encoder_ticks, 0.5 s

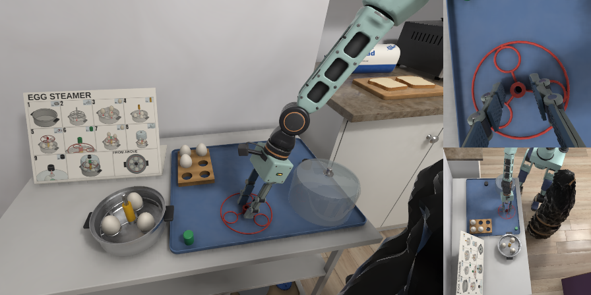R joints 49 57 29 108 -30 11 -36, 527 -143 34, 30 19 -93, 52 -85 0, 40. Torso joints 366. Base. Camera 485 306 544, 21 -79 -57, -97 -25 0
2606,2702,2380,3276,1701,2168,1638,40,366,0,0,2048

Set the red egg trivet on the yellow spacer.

2606,2702,2380,3276,1702,2168,1638,16,366,0,0,2048
